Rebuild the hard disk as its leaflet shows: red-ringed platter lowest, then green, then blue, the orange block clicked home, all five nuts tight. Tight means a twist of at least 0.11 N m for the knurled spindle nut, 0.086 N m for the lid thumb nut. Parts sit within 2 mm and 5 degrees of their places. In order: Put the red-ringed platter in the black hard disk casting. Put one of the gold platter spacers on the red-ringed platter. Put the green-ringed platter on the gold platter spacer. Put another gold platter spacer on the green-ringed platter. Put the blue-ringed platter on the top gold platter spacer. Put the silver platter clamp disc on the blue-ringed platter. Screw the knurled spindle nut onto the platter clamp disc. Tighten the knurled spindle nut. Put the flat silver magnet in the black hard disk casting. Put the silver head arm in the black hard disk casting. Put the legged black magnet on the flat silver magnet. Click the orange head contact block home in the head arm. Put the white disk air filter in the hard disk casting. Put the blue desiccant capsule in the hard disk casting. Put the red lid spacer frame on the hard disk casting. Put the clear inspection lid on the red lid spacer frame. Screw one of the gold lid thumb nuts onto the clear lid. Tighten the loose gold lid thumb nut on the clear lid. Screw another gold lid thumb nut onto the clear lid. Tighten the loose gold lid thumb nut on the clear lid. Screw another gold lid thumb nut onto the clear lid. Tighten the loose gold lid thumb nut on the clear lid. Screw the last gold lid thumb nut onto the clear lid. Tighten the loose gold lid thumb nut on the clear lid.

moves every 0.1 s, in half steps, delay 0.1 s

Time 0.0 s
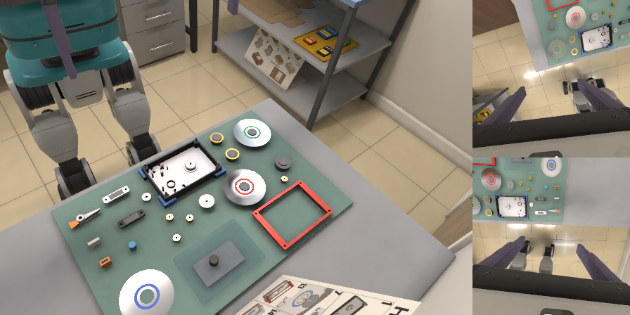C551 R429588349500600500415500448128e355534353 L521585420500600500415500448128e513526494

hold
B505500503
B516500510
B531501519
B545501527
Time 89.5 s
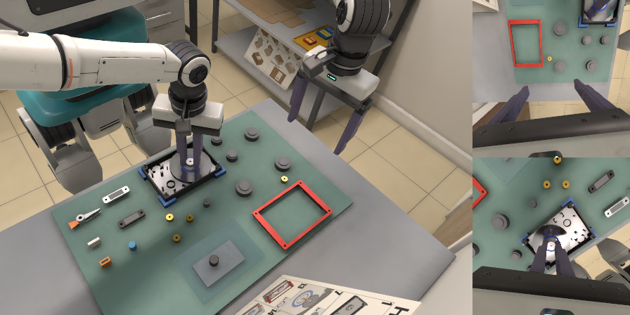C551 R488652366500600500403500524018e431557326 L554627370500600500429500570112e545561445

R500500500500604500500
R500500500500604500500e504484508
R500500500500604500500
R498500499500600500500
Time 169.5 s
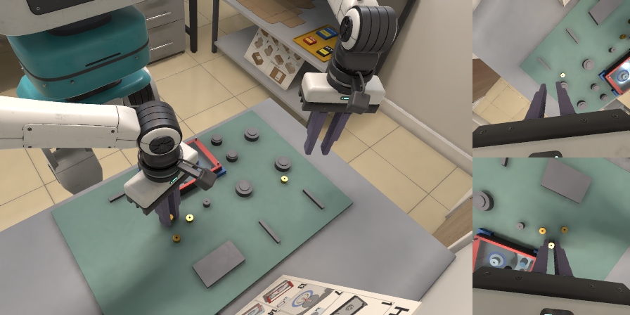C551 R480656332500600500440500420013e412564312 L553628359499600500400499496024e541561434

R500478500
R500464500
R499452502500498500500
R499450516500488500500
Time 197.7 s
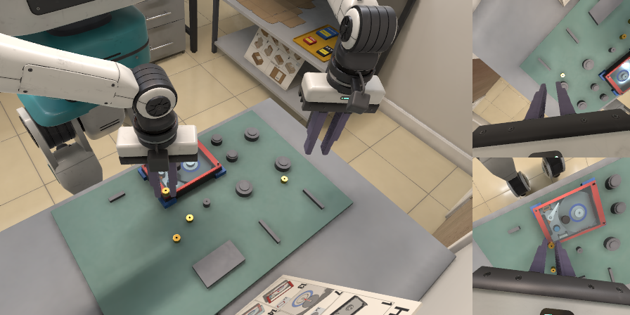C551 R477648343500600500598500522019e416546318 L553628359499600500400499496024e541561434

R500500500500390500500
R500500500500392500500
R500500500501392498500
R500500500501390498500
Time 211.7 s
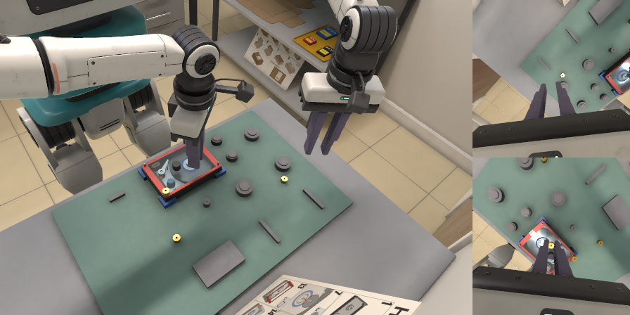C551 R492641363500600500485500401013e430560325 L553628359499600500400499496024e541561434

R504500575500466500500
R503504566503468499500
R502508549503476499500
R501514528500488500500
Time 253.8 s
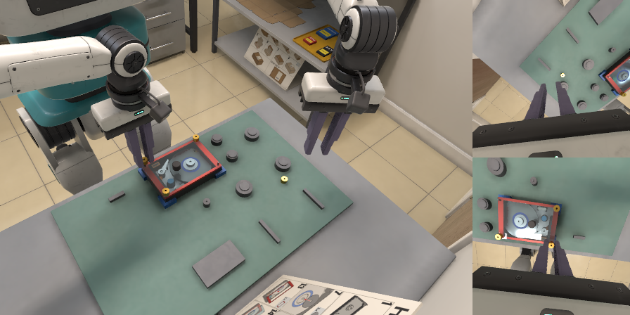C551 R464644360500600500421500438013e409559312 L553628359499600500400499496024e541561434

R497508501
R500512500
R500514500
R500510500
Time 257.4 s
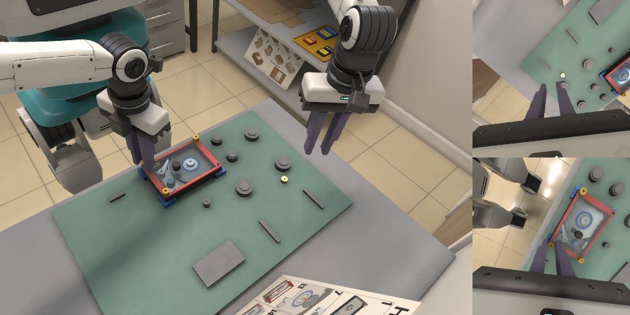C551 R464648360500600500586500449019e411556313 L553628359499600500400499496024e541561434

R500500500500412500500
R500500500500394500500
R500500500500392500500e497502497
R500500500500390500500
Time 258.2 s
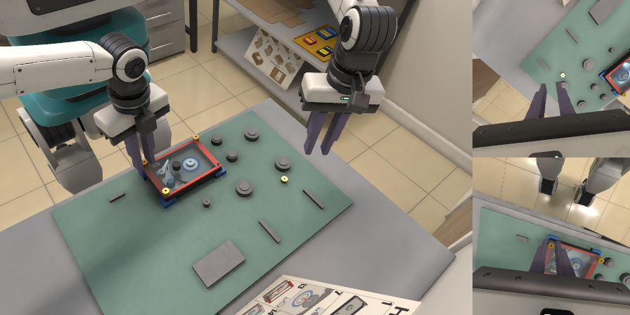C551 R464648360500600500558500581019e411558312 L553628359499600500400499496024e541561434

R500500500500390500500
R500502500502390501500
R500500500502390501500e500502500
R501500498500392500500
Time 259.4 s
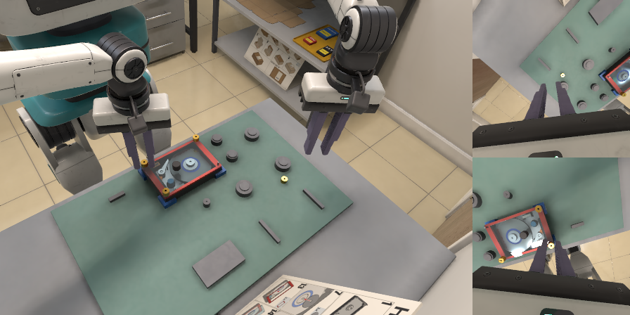C551 R464648360500600500408500460019e410561312 L553628359499600500400499496024e541561434

R500500500500390500500
R500500500500390500500
R500500500500390500500
R500500500500390500500e505498504
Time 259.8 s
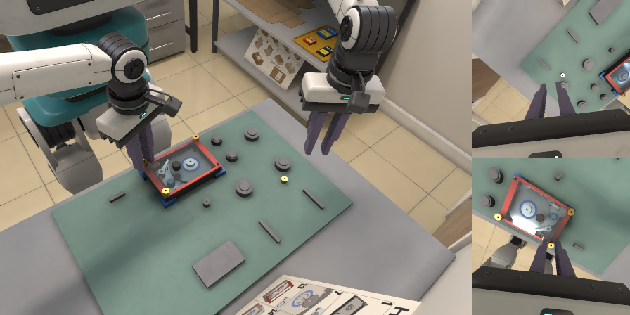C551 R464648360500600500458500409019e410561311 L553628359499600500400499496024e541561434

R500500500498390499500
R500500500498390499500
R500500500500398500500
R500500500500438500500
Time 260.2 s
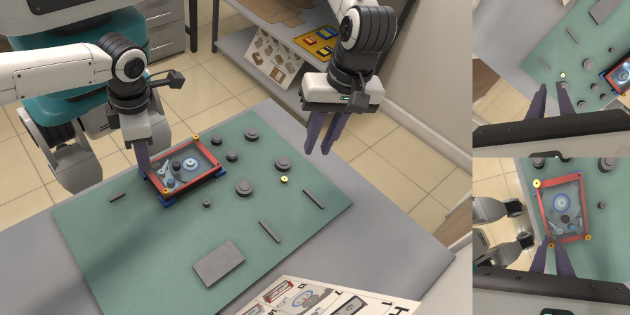C551 R464648360500600500539500408019e410561311 L553628359499600500400499496024e541561434

R500500500500478500500
hold
R500500500500500500481
hold
hold
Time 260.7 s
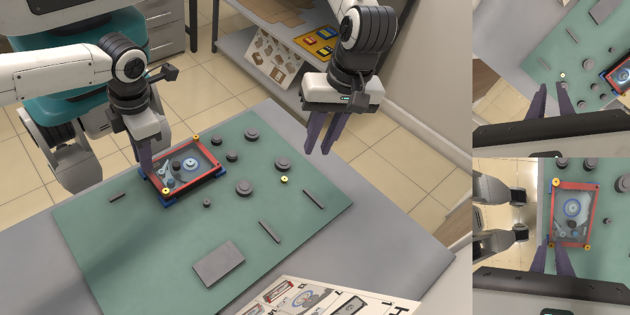C551 R464648360500600500556500417019e410562311 L553628359499600500400499496024e541561434

hold
hold
hold
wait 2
R500500500500546500500
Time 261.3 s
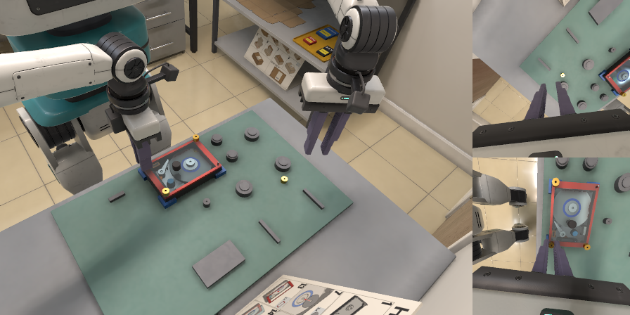C551 R464648360500600500555500417013e410562311 L553628359499600500400499496024e541561434

R500500500500594500500e503492503
R500500500500608500500
R500500500500608500500
R500500500500610500500
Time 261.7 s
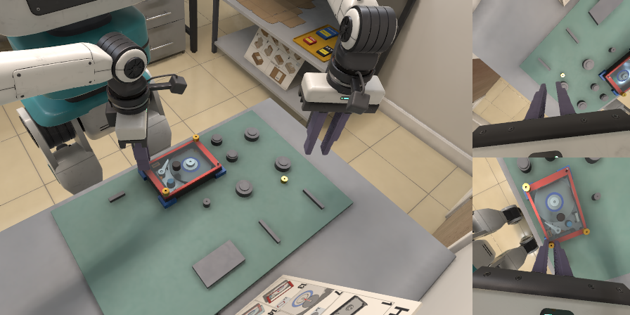C551 R464648360500600500493500400013e410561312 L553628359499600500400499496024e541561434

R500500500500610500500
R500500500500610500500e500494500
R500500500500610500500
R500500500500610500500
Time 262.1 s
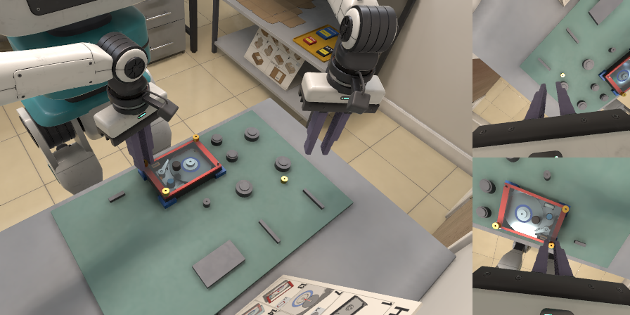C551 R464648360500600500421500438013e410560312 L553628359499600500400499496024e541561434

R500500500500610500500
R500500500500610500500e498492499
R500500500500610500500
R500500500500610500500
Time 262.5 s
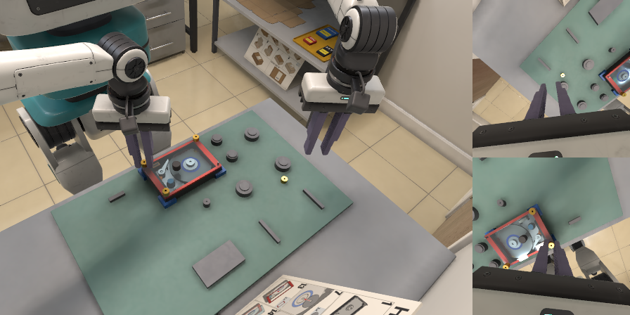C551 R464648360500600500400500506013e410560312 L553628359499600500400499496024e541561434

R500500500500610500500
R500500500500610500500e498492499
R500500500500610500500
R500500500500608500500
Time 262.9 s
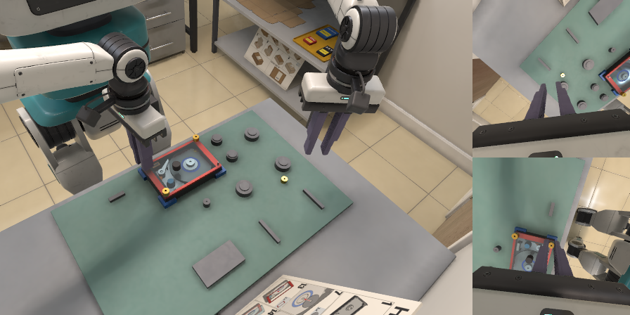C551 R464648360500600500446500584013e411559312 L553628359499600500400499496024e541561434

R500500500500608500500
R500500500500610500500
R500500500500610500500e501490503
R500500500500610500500
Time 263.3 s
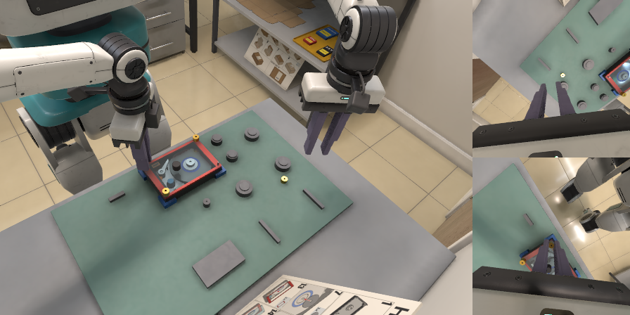C551 R464648360500600500516500599013e410559312 L553628359499600500400499496024e541561434

R500500500500610500500
R500500500500610500500
R500500500500610500500
R500500500500610500500
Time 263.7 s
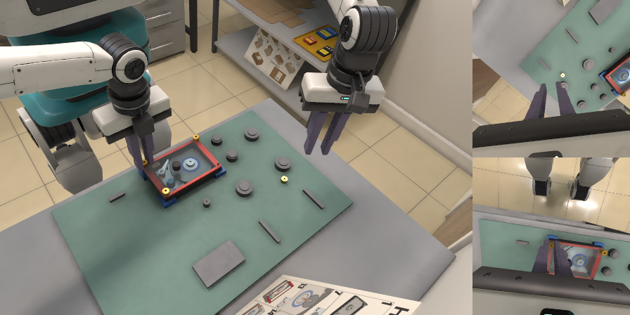C551 R464648360500600500584500554013e411558312 L553628359499600500400499496024e541561434

R500500500500610500500e503492503
R500500500500610500500
R500500500500602500510
R500500500500562500506
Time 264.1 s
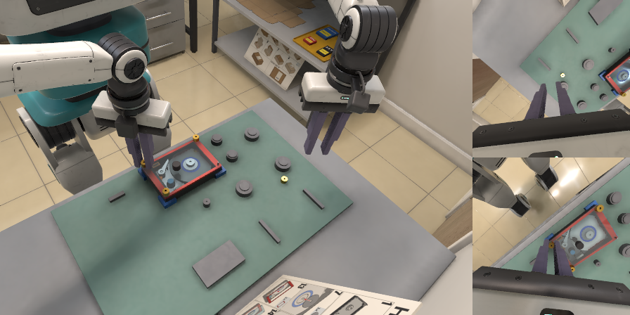C551 R464648360500600500597500474013e411557313 L553628359499600500400499496024e541561434

R500500500500522500500
hold
hold
hold
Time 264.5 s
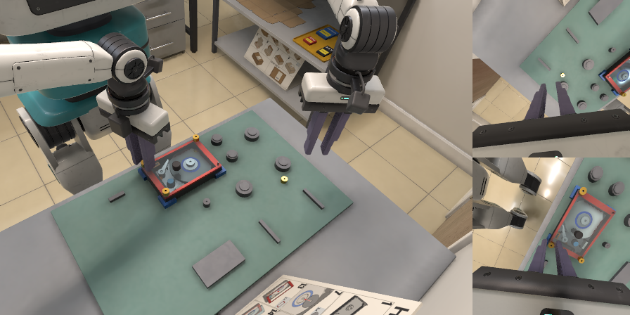C551 R464648360500600500585500448019e411557313 L553628359499600500400499496024e541561434

R500500500500492500500
R500500500500454500500
R500500500500412500500
R500500500500394500500e500500500
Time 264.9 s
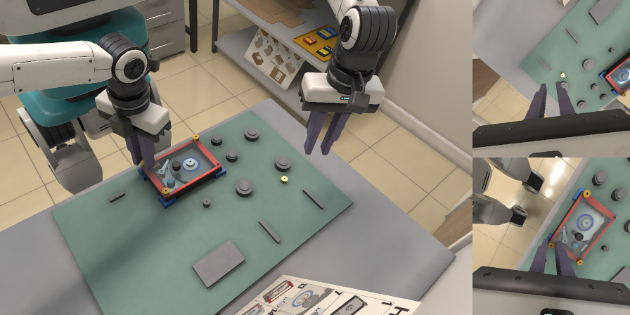C551 R464648360500600500592500461019e411557313 L553628359499600500400499496024e541561434

R500500500500390500500
R500500500500390500500
R500500500500390500500
R500500500500390500500
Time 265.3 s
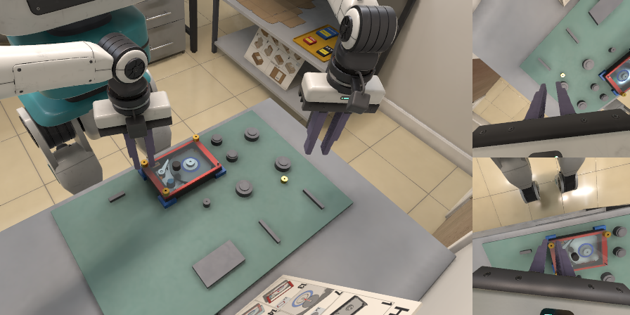C551 R464648360500600500591500541019e411558312 L553628359499600500400499496024e541561434

R500500500500390500500e500500500
R501500498500390500500
R500500500500390500500
R500500500501392498500
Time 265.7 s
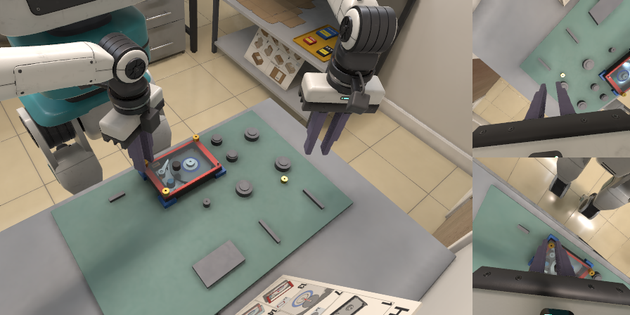C551 R464648360500600500530500595019e411559312 L553628359499600500400499496024e541561434

R500500500501390498500e498500499
R500500500500390500500
R500500500500390500500
R500500500500390500500
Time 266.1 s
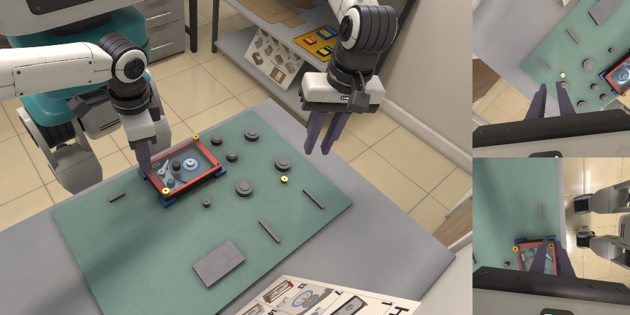C551 R464648360500600500450500587019e410559312 L553627359499600500400499496024e541561434

R500500500500392500500
R500500500500392500500e503498503
R500500500500390500500
R500500500500390500500
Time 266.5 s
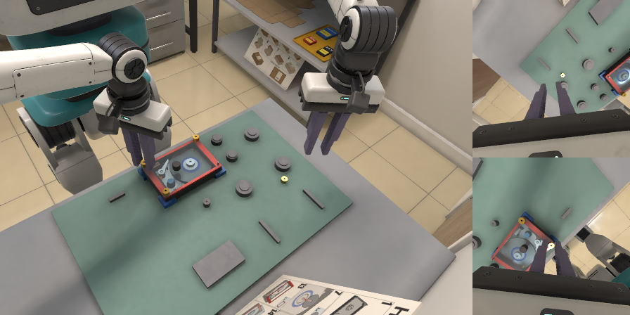C551 R464648360500600500402500522019e410560312 L553628359499600500400499496024e541561434

R500500500500390500500
R500502500500390500500
R500500500500390500500e500498500
R500500500500390500500
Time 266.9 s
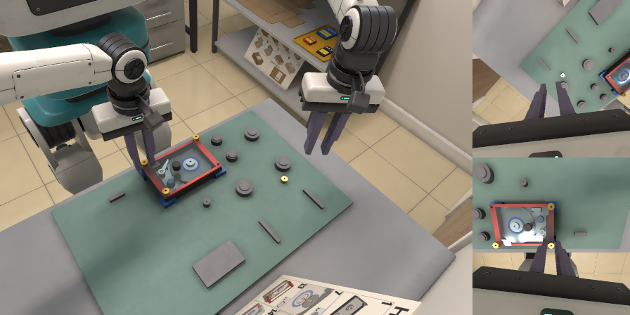C551 R464648360500600500419500442019e410561311 L553628359499600500400499496024e541561434

R500500500500390500500
R500500500500392500500
R500500500498392499500
R500500500498390499500e502498501
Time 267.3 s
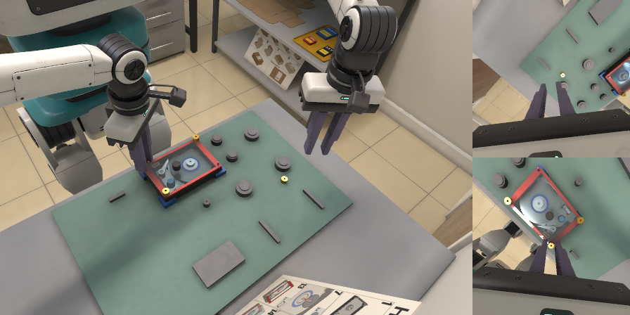C551 R464648360500600501488501401019e410562311 L553628359499600500400499496024e541561434

R500500500500396500500
R500500500500436500500
hold
hold
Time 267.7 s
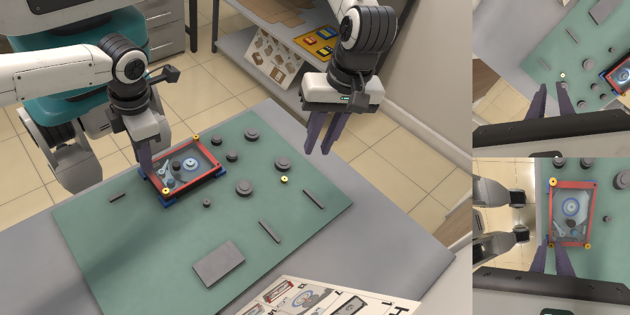C551 R464648360500600500554500416019e410562311 L553628359499600500400499496024e541561434

R500500500500500500481
hold
hold
hold
hold
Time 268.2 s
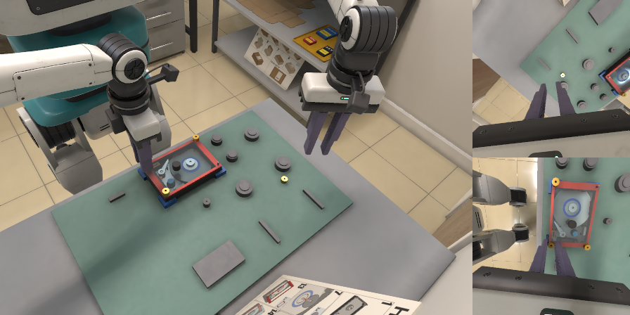C551 R464648360500600500555500417018e410562311 L553628359499600500400499496024e541561434

hold
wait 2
R500500500500546500500
R500500500500592500500e503494503
R500500500500608500500
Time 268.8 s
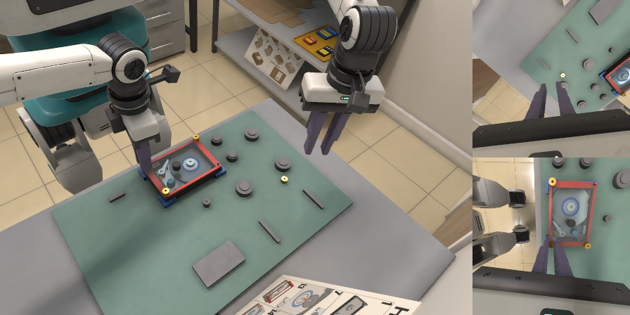C551 R464648360500600500543500410013e410562311 L553628359499600500400499496024e541561434

R500500500500610500500
R500500500500610500500
R500500500500610500500e500496500
R500500500500610500500
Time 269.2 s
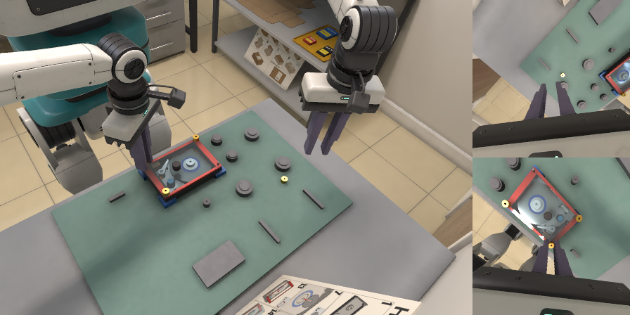C551 R464648360500600500462500407013e410561311 L553628359499600500400499496024e541561434

R500500500500610500500
R500500500500610500500e500496500
R500500500500610500500
R500500500500608500500
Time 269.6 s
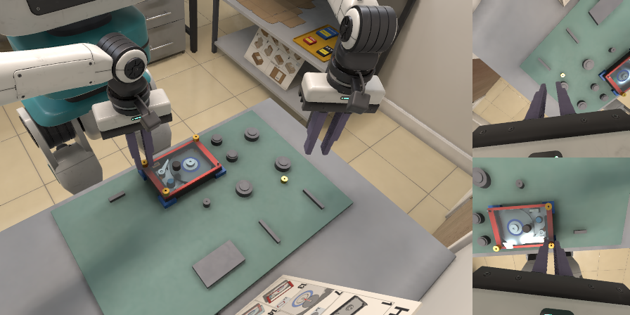C551 R464648360500600500406500466013e410561312 L553628359499600500400499496024e541561434

R500500500500608500500e500494500
R500500500500610500500
R500500500500610500500
R500500500500610500500
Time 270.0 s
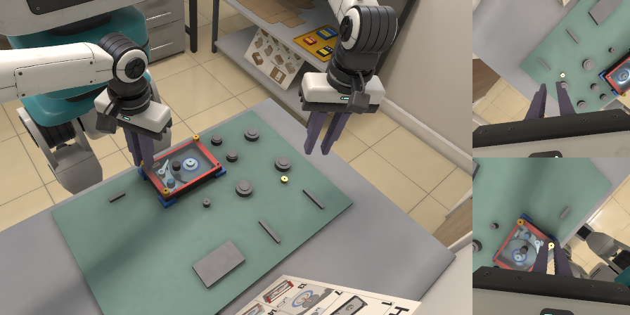C551 R464648360500600500411500546013e411560312 L553628359499600500400499496024e541561434

R500500500500610500500e498494499
R500500500500610500500
R500500500500610500500
R500500500500610500500e498492499
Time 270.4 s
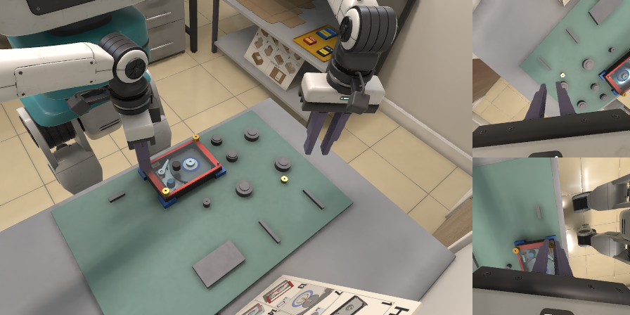C551 R464648360500600500485500599013e411559312 L553628359499600500400499496024e541561434

R500500500500610500500
R500500500500610500500
R500500500500610500500
R500500500500610500500
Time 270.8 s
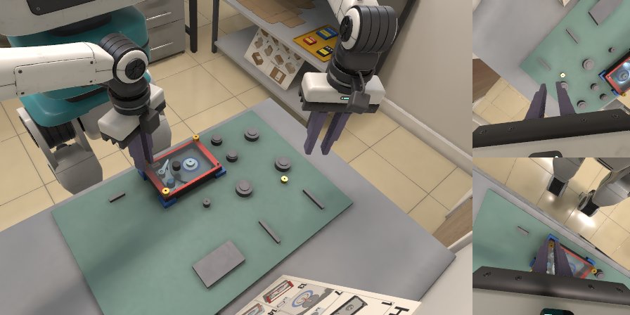C551 R464648360500600500555500584013e411559312 L553628359499600500400499496024e541561434

R500500500500608500500e501492503
R500500500500608500500
R500500500500610500500
R500500500500610500500
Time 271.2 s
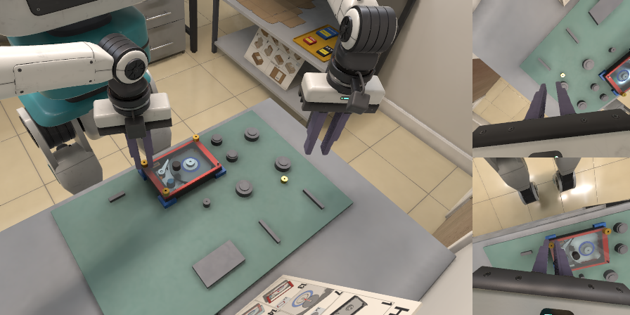C551 R464648360500600500599500516013e411558312 L553628359499600500400499496024e541561434

R500500500500602500510
R500500500500564500506e503492503
R500500500500522500500
hold
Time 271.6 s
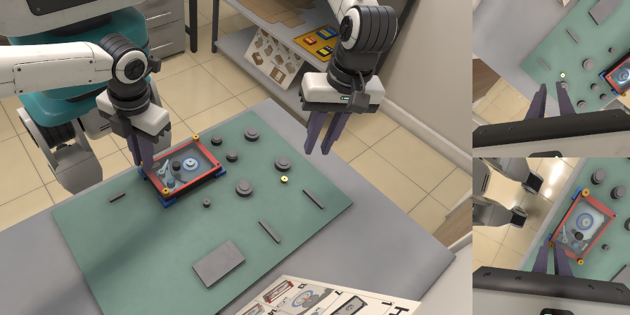C551 R464648360500600500586500449013e411557313 L553628359499600500400499496024e541561434

R500500500500492500500
R500500500500454500500
R500500500500412500500
R500500500500394500500
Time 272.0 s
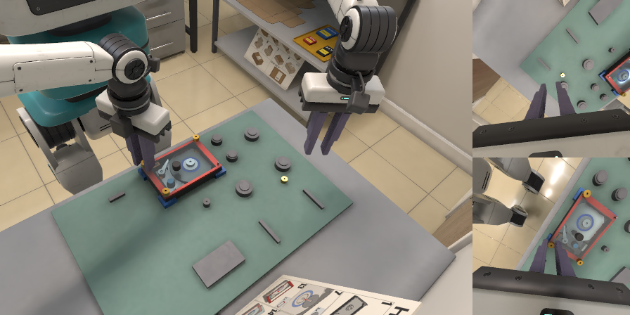C551 R464648360500600500592500461019e411557313 L553628359499600500400499496024e541561434

R500500500500390500500
R500500500500390500500e500500500
R500500500500390500500
R500500500500390500500
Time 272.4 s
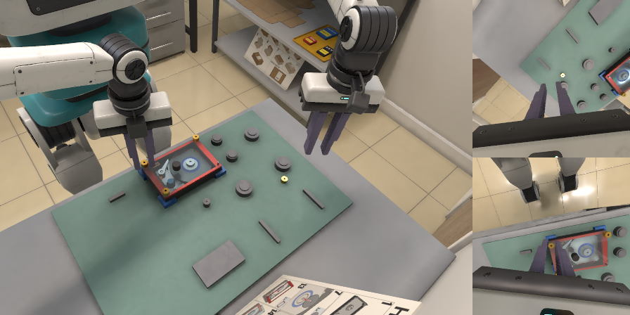C551 R464648360500600500591500541019e411558312 L553628359499600500400499496024e541561434

R500500500500390500500
R500500500501390498500
R500500500501392498500e496496499
R500500500500392500500
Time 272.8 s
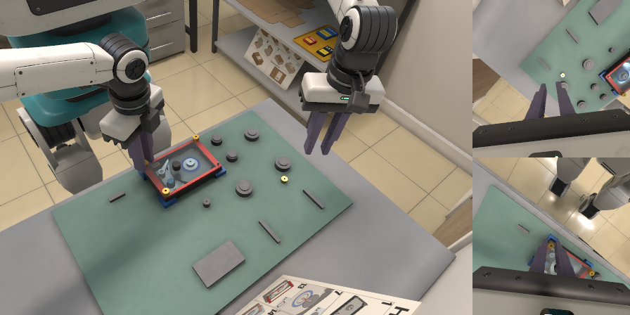C551 R464648360500600500530500595019e410559312 L553628359499600500400499496024e541561434

R500500500500390500500
R500500500500390500500
R501500498500390500500
R500500500500390500500
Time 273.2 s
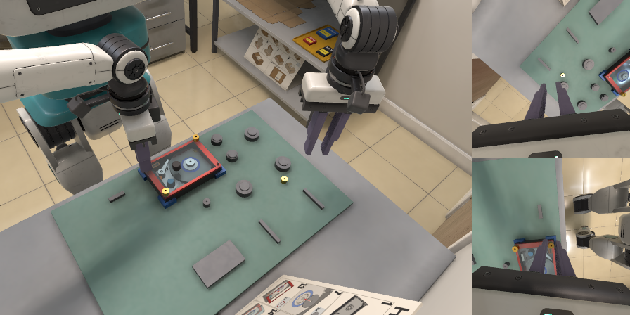C551 R464648360500600500450500587019e410560312 L553628359499600500400499496024e541561434

R500500500500390500500e500498500
R500500500500390500500
R500500500500390500500
R500500500500392500500
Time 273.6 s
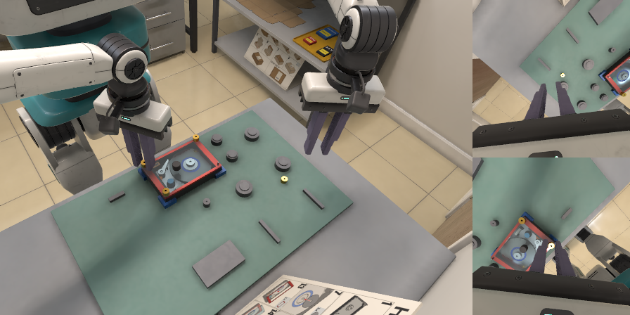C551 R464648360500600500402500521019e410560312 L553628359499600500400499496024e541561434

R500500500500392500500
R500500500500390500500e500498500
R500500500500390500500
R500500500500390500500
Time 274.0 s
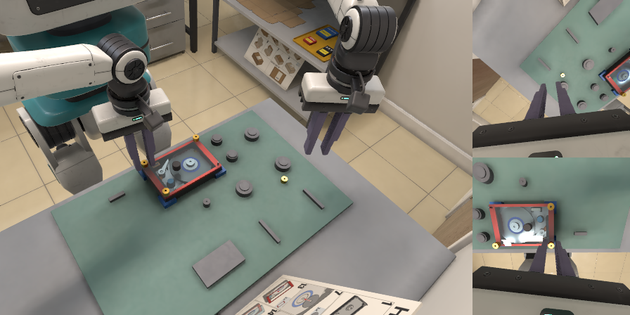C551 R464648360500600500419500442019e410561312 L553628359499600500400499496024e541561434

R500500500500390500500
R500500500500390500500
R500500500498390499500e500496500
R500500500498390499500
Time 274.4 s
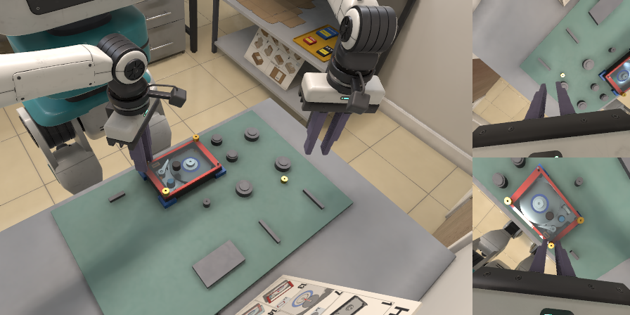C551 R464648360500600501489501401019e410562311 L553628359499600500400499496024e541561434

R500500500500398500500
R500500500500438500500
R500500500500478500500
hold
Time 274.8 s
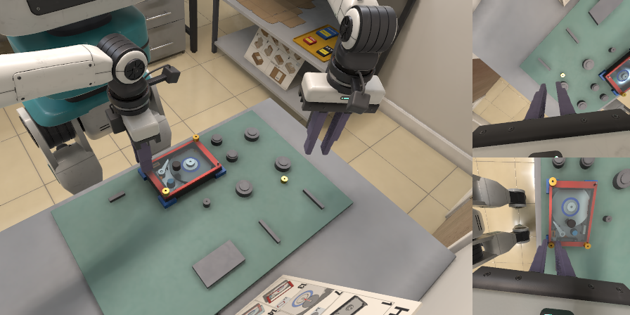C551 R464648360500600500554500416019e410562311 L553628359499600500400499496024e541561434

R500500500500500500481
hold
hold
hold
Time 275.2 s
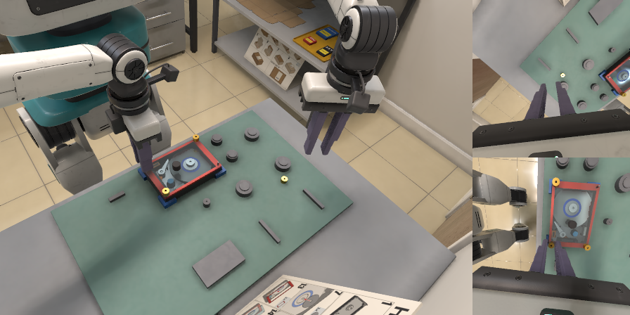C551 R464648360500600500556500417014e410562311 L553628359499600500400499496024e541561434

hold
hold
R500500500500548500500
R500500500500594500500e503494503
R500500500500608500500
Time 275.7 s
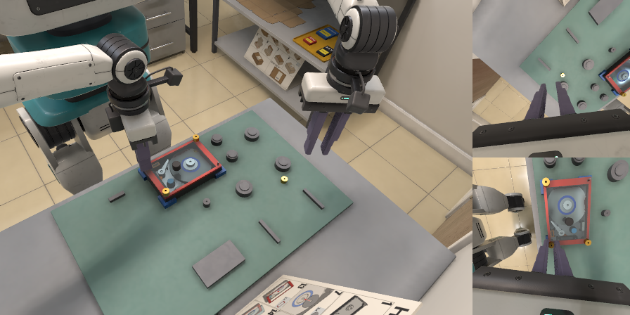C551 R464648360500600500533500406013e410562311 L553628359499600500400499496024e541561434

R500500500500608500500
R500500500500610500500
R500500500500610500500
R500500500500610500500e500494500
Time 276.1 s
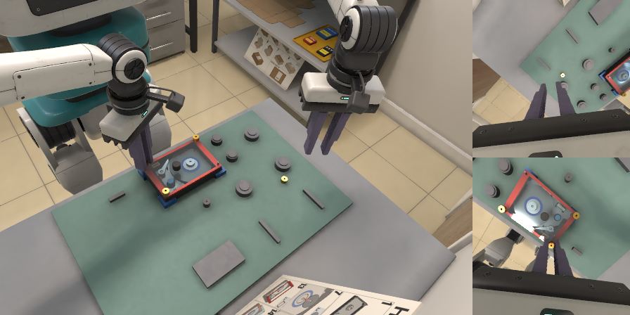C551 R464648360500600500453500412013e410561312 L553628359499600500400499496024e541561434

R500500500500610500500
R500500500500610500500
R500500500500610500500e500496500
R500500500500610500500
